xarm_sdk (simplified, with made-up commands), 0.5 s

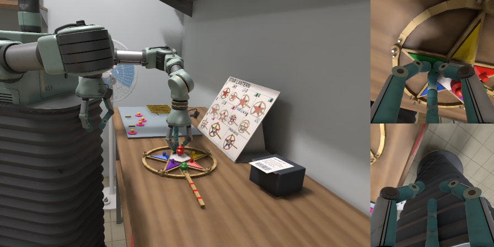R 267 -61 149, 0 0 -100, -89 -46 0, 31, tips 0 -24 147, 20 12 146, -21 12 146. L 499 134 34, 0 0 -100, 99 -11 0, 7, tips 0 11 146, 9 -6 145, -11 -6 145. Base. Camera 698 -838 418, -17 94 -28, 98 19 6
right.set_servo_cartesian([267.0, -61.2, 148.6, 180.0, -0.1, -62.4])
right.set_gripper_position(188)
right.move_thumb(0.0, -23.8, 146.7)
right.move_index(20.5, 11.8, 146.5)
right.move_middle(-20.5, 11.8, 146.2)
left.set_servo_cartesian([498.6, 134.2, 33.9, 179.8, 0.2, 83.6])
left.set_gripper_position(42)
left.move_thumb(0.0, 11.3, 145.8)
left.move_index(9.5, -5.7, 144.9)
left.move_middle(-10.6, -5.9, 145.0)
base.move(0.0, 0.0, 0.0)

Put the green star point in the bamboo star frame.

right.move_index(20.0, 12.1, 146.4)
right.move_middle(-20.1, 11.9, 146.2)
left.set_servo_cartesian([498.2, 134.2, 31.4, 179.9, 0.2, 83.3])
left.set_gripper_position(0)
left.move_thumb(-0.5, 7.1, 143.6)
left.move_index(5.5, -3.2, 143.4)
left.move_middle(-5.8, -2.0, 142.5)
base.move(-0.1, 0.2, 0.0)
